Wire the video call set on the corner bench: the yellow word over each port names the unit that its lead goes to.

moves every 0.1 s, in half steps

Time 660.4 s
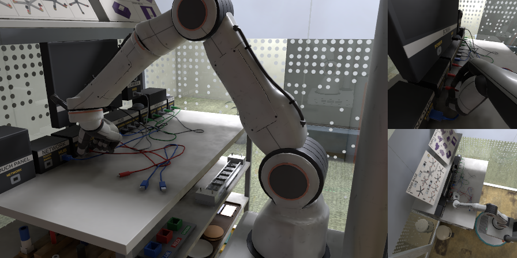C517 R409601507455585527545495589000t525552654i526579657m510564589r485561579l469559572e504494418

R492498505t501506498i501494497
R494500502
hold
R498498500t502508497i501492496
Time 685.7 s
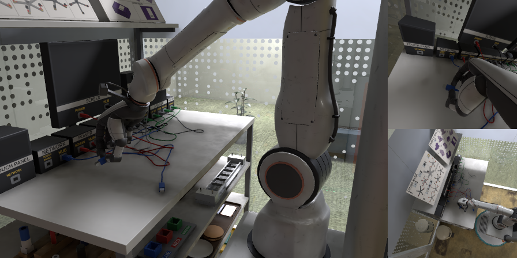C517 R436590460482596481441505580001t524550653i527582656m509564589r486561579l469559572e547479396

R472498506502526500500
R470498508502528502500
R471500510500530502500
R469500510500532504500
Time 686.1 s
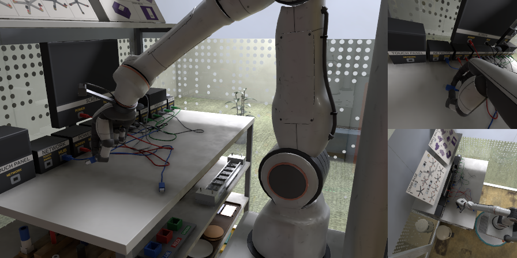C517 R430590462477596485459504591001t524550653i527582656m509564589r486561579l469559572e543479399

R465500512500534504500
R461498513500536506500
R461500513501536508500
R461500513501538508500
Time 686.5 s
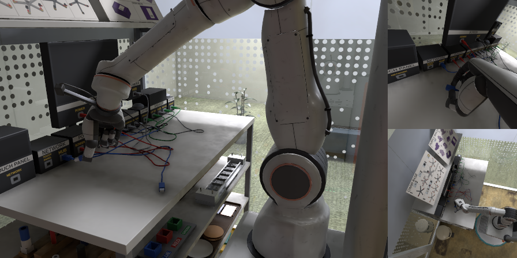C517 R421590465470595492484503599001t524551653i527582656m509564589r486561579l469559572e535480401

R459500513503538510500
R459500511503536512500
R459500511503534512500
R457500513503534512500
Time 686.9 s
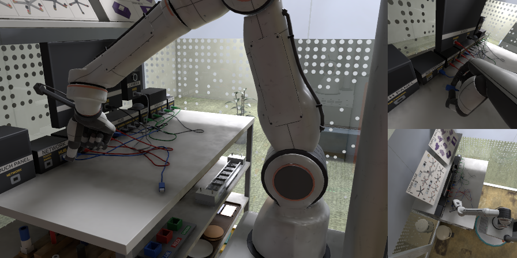C517 R411590468461592503511501599001t524551653i527582656m509564589r486561579l469559572e524483403

R455506513503534514500
R453514513505536514500
R457528513507534514500t504513495
R463540511507532514500
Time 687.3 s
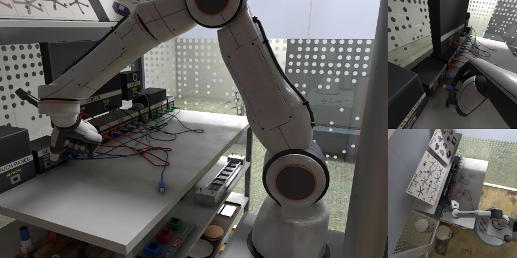C517 R401594472455588518537500593001t524551653i527582656m509564589r486561579l469559572e510488405

R475544510505522510500
R482536507502512506500
R494518504
R500504502t502509497i501490495
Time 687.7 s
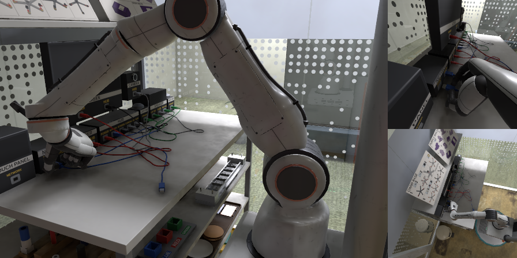C517 R397601474454586523545500590001t525551654i527582656m509564589r486561579l469559572e501494406

Rt502505498i500494497
hold
hold
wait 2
R504498502
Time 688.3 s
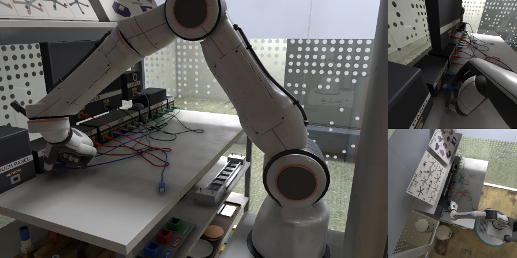C517 R397600474454586523544500590002t525550654i526582656m509564589r486561579l469559572e501494406

hold
hold
R500498500500498500500
R498500500502490504500
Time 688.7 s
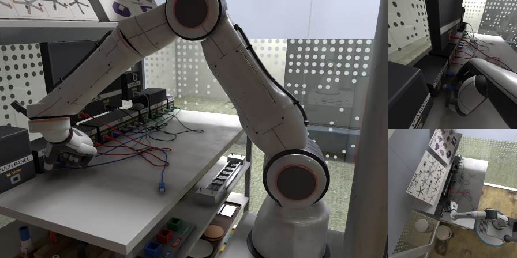C517 R397600474453586522543500590002t525550654i526582656m509564589r486561579l469559572e501493407

R494500502503482508500
R494500502500486506500t501506498i501493497
R494498502t502508497i502492496
R492498505t502509497i502490495
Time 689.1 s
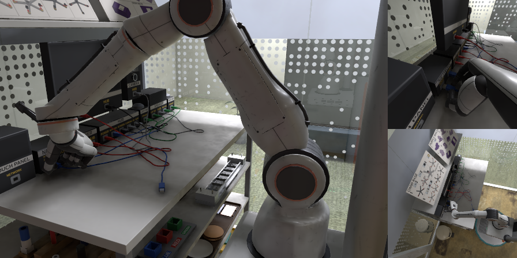C517 R395601474449584519535500594002t525550654i526582656m509564589r486561579l469559572e503492407

R492498505t501505499i501494497
R496498502
hold
Rt502507497i502492496
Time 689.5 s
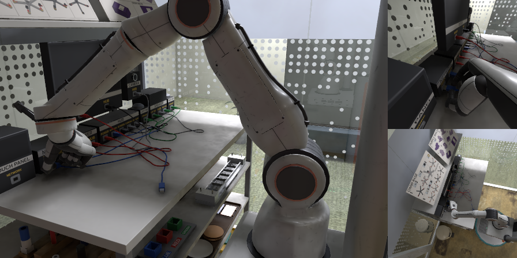C517 R394601475449584519535500593002t525550654i526582656m509564589r486561579l469559572e502493407

Rt502509497i502491496
Rt502510496i502490495
Rt502511495i502488494
R506498498t502513494i502487493
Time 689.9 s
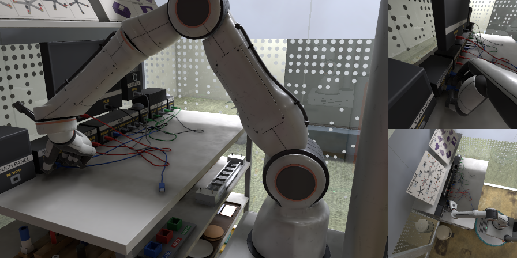C517 R394601475449584519535500593002t525550654i526582656m509564589r486561579l469559572e502493407

R508498495500504500500i502486493
R508498495500512500500t502510496i502489495
R504498498502518500500t501506498i501493497
R504500498502520498500t501505498i501494497
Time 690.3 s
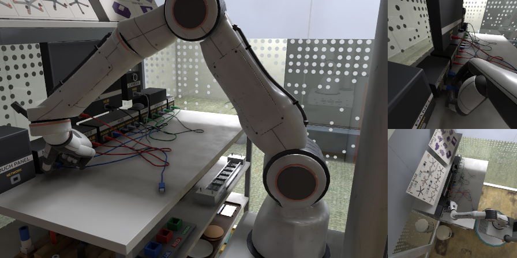C517 R395601474451584524544500590002t525550654i526582656m509564589r486561579l469559572e501494407

R502498498500516498500t501507497i501493496
R502498500500510498500t501506498i501494497
R502498500
hold
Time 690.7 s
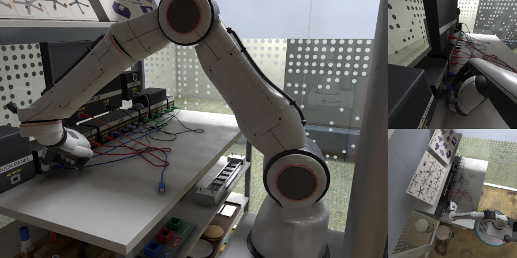C517 R395601474454584527550499587002t525550654i526582656m509564589r486561579l469559572e498496406

hold
R500496502500496502500
R498496502500492504500
R494496504
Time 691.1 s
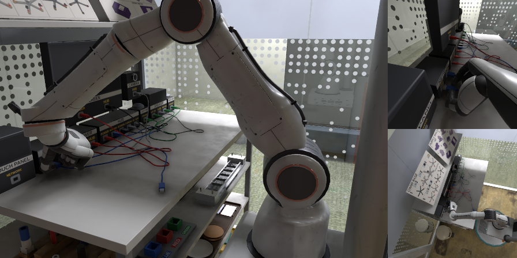C517 R395600475452584526547500588002t525550654i526582656m509564589r486561579l469559572e499495406

R492496505
R496498504
R500498502
hold
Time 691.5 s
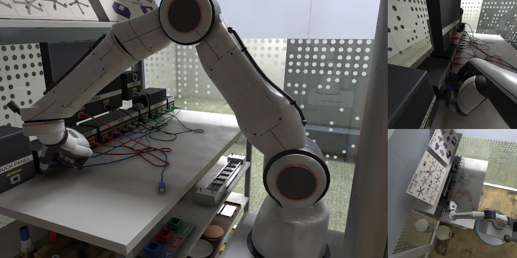C517 R394600475452584526547500588002t525550654i526582656m509564589r486561579l469559572e498495407

hold
hold
Rt500507497i501493497
Rt501509496i502491496
R498498502500502500500t502514494i503486494m500500501l500500501
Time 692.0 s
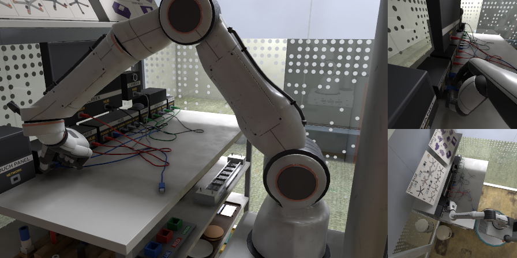C517 R394600475452584526547500588002t525550654i526582656m509564589r486561579l469559572e498495407

R492498503500506500500t501513495i502487494
R488498503502508504500t502516493i502485492
R488502503505510512500t503518491i503482489l501500500
R490502503503508508500t504522489i504479488m500500499
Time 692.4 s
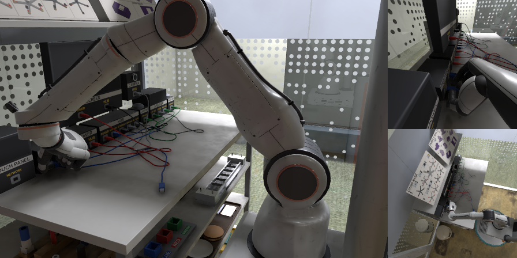C517 R392601476450581531553500585001t523551654i525582657m509564590r486561580l469559573e496497407

R490496503498504496500t505524488i505476486
R492492505495502486500t506527486i506474484
R492492503493500484500t506527485i504472482
R492494503t507528485
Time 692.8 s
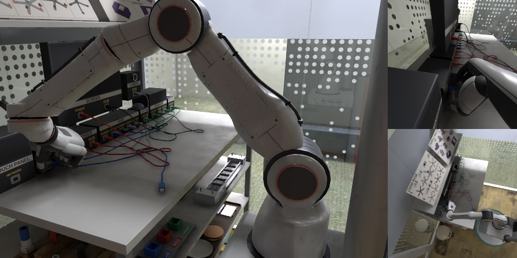C517 R391600476457586528554499584000t521552654i526583657m509564589r486561580l469559572e494499407

R494498502502498504500
R494500502505498510500
R492500503
R490498503
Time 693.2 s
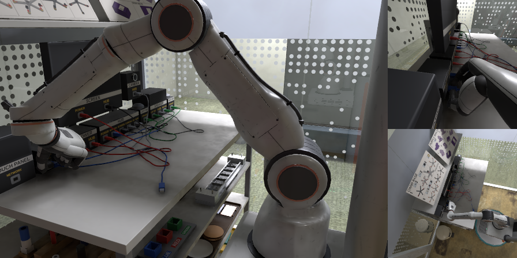C517 R391600476454584530554500584000t521552654i526583657m509564589r486561580l469559572e494499407

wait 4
R496498500
R494500500
R492500501
R490500501
hold
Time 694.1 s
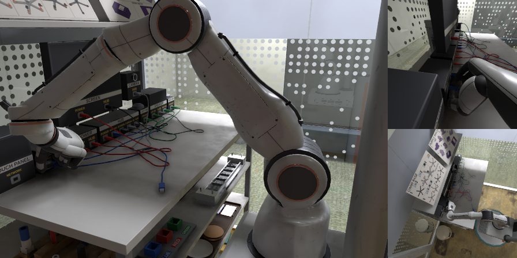C517 R390600477454584529554500584000t520552654i526583658m509564589r486561580l469559572e493499407

R488498503
hold
hold
R496500502t506521489i504477486
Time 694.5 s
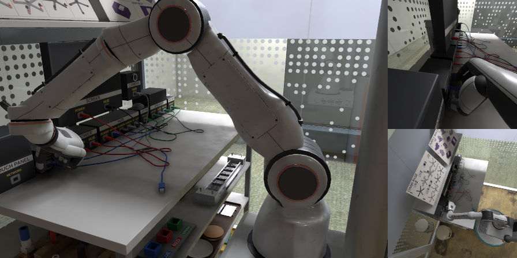C517 R390600477454584529554500584000t520552654i526583658m509564589r486561580l469559572e493499407

R502500502t502507497i501492496
Rt500499500i500501500
R504496500t500499500
R510484497t500498500i500502500
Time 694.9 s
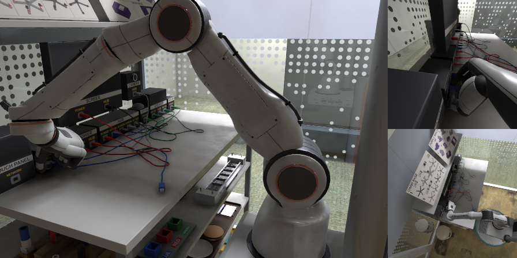C517 R390600477453583529553500585002t520551654i526584658m509564589r486561580l469559572e494499407

R518470493t500498500i500502500
R529466488498490496500t501494500i499506499m500499503r500499502l500499502
R537476487495480492500t503495500i499505499m500499508r500500505l500499504
R536484492495472490500i499503499m500499508r500499506l500498504
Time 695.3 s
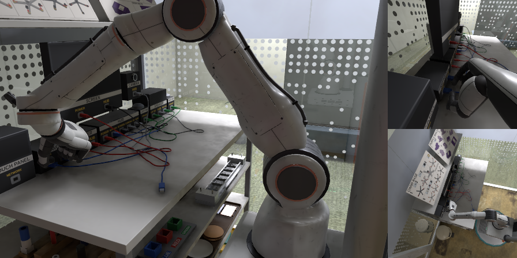C517 R395594474454585525547500588009t521546654i525590657m509563592r486561582l469558574e501493406

R530490494493468488500t503498501m500500509r500499504l501498508
R528492494495466486500m500499508r500496506l501498506
R528492494495466486500m500499507r500498507l500501504
R528492496497466486500i500499500m500500503r500498505l501500503
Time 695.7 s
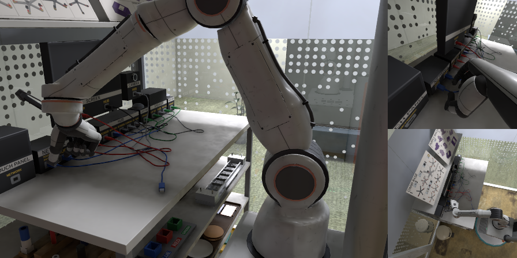C517 R401593472458590510523500597011t524544655i525590657m509562603r486557590l469556582e512488406

R526494496497464488500m500500502r500500503
R526496496497464488500r500500502
R526494496499466490500l500499501
R526494496501466492500r500500501
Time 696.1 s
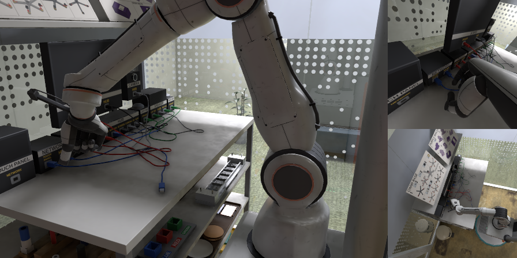C517 R407593471465594499497500600011t524544655i525590657m509562605r486557593l470556584e520485406

R526496496501464492500
R526498496501464492500l501500500
R526496498502464494500
R528496496500464494500
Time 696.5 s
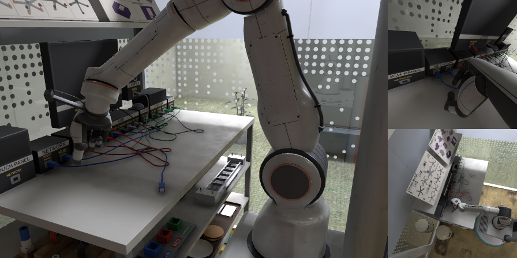C517 R412593469472596492470499595011t524544655i525590657m509562605r486557594l470555585e526482406

R528496496500464496500
R522498496500468498500
R520498499500474500500
R520498497500476500500
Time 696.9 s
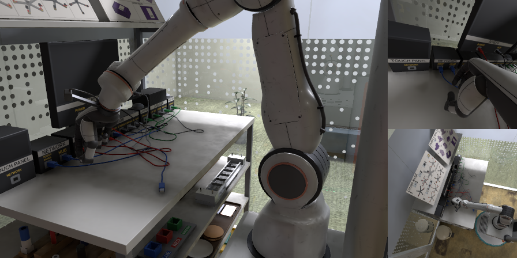C517 R417593468477596486448500585011t524544655i525590657m509562605r486557594l470555585e531481406

R520496497500476500500
R518498497500478500500
R518500497498478500500
R518500497498478500500
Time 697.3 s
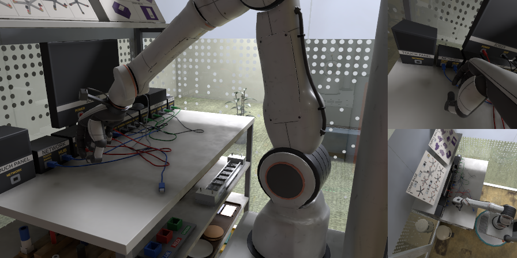C517 R421592467480596482434500575011t524544655i525590657m509562605r486557594l470555585e533481406

R518498497498476502500
R520496497498476502500
R522496496496474502500
R526498494494470502500
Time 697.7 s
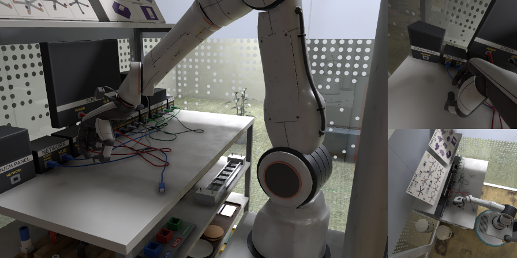C517 R425592466482596477422500562011t524544655i525590657m509562605r486557594l470555585e534481407

R530500494492466505500
R534498494492464505500
R536498494490462505500
R538498493488464505500
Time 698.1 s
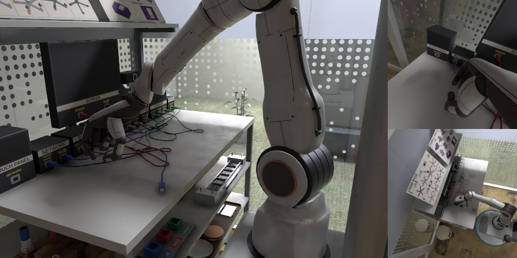C517 R431592465485594470410500543011t524544655i525590657m509562605r486557594l470555585e534482411

R542500493488464503500
R547500491486464501500
R555500486486464499500
R565500485486464499500
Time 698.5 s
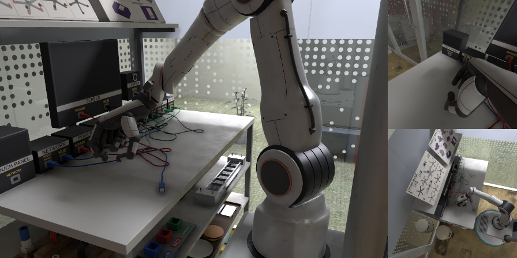C517 R442591462493591459401499514011t524544655i525590657m509562605r486557594l470555585e532483417

R579500481486466499500
R595500477488470499500
R603504475490478497500
R601514477492486497500
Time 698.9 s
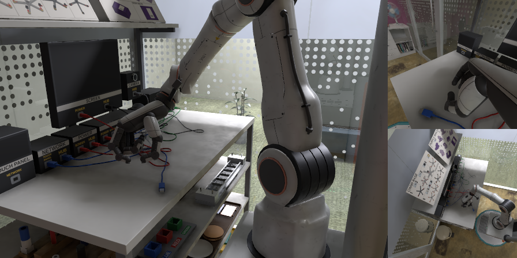C517 R458591458500588453400498495011t524544655i525590657m509562605r486557594l470555585e535483418

R591524480
R569528483
R545524487498496494500
R522512492
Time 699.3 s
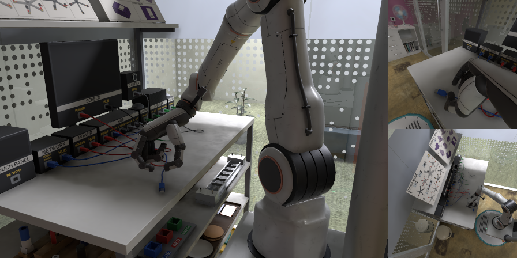C517 R475596454503587450400498492011t524544655i525590657m509562605r486557594l470555585e539482417

hold
R502500498
hold
hold
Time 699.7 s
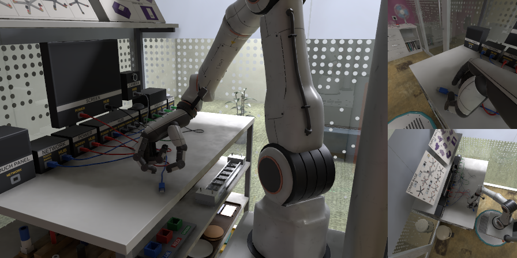C517 R476597453505587450400500490011t524544655i525590657m509562605r486557594l470555585e539482417

hold
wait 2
R503510482
R504522466
R504532466500498500500
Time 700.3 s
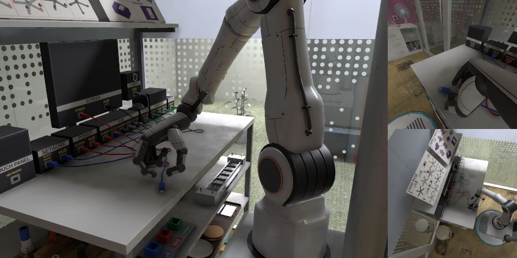C517 R476599450505586450400500490011t524544655i525590657m509562605r486557594l470555585e539482416

R502536478
R501534488
R502524496
R502512498
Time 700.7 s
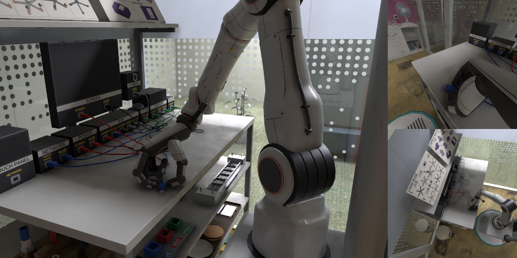C517 R476605447505586450401500490010t525544654i525589656m509562605r486557594l470555585e538483418

hold
R502510498i499501501
hold
Rt499502501i500499501
Rt499504501i500497501
hold
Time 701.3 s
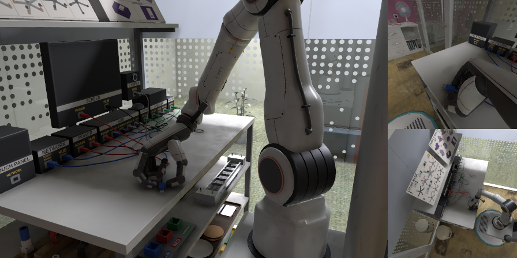C517 R476605447505587450401500490008t526545654i525587656m509562605r486557594l470555585e538483418

Rt499504501i500496501
Ri500496501
Rt498503500
Rt498503500i500496501
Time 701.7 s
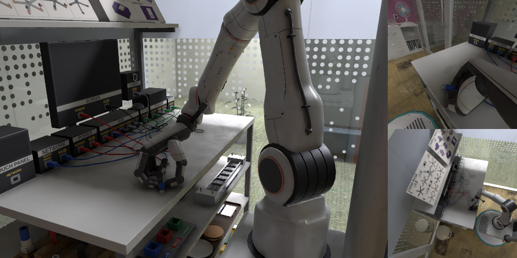C517 R476605447505587450401500490004t526548654i526584656m509562605r486557594l470555585e538483418

Rt498503500i500496501
Rt499501499i500499499
Rt499507497i501494497m500500496r500500496l500501497
Rt500512494i502489494m500499495l501500496
Rt500513495i502488495m500500495r500500496l501501496
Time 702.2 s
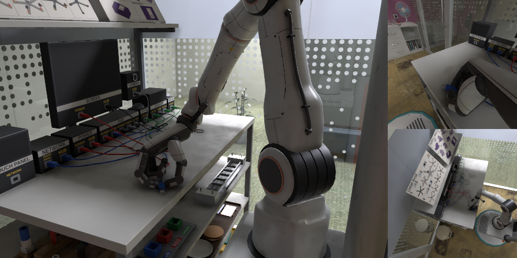C517 R476605447505587450401500490001t526549653i526582655m509561602r486557591l470556582e538483418

R504506498t500513495i502488495m500500495r500500496l501501496
R504492498m500500495r500500496
R502472498m500500496r500501496l500501497
R498440498500502500500t501511496i502489495m500500496r500501496l500501497
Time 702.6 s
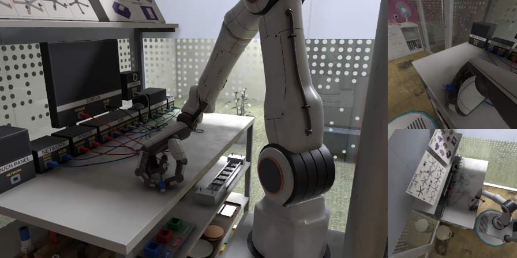C517 R477603447505586450401500490000t525550654i526582656m509561596r486557586l470557578e538482416

R492422501502504500500t500507498i501493497m500500496r499501496l500501497
R462430499504510500500t500505498i501494497m500500496r499501496l500501497
R430450497506516500500t500507497i501493496m500501497l500501497
R412474496508524499500t501509496i502491495m500502498r500502498
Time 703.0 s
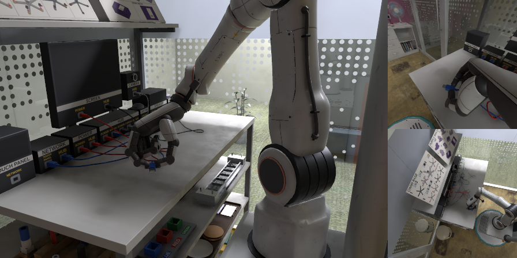C517 R468589447502588453400501497001t525550654i526582656m509562591r486558581l469559574e542480406

R408490496512530501500t501510496i502490495m500502498r500502498
R416498496514534501500t501511495i502489494
R425500495514538501500t501513494i502487493r499502499
R436498496514538501500
